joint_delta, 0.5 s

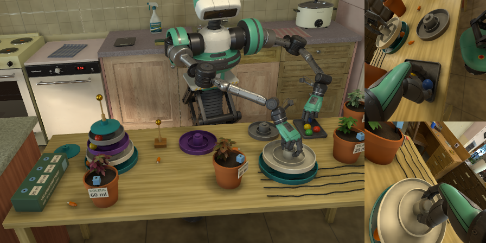R joints 84 -9 -95 37 -114 46 -145, 649 115 83, -1 0 -100, 93 36 -1, 40, tips 15 16 124, 24 71 125, 6 72 124, -10 43 56, -22 41 50. L joints -13 73 3 103 91 -63 -54, 374 402 30, -11 18 -98, -50 84 21, 26, tips 15 -26 124, 24 -67 125, 6 -68 125, -10 -42 56, -22 -42 51. Torso joints 266. Base. Camera 1609 -597 918, -83 21 -51, 27 96 -5

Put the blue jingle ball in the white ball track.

R508514498527499510511512t500493500i500508500m500508500r500500501l500500501 L472543600552547457559485t502482495i499508498m500509497r500498499l501501501 B500500500
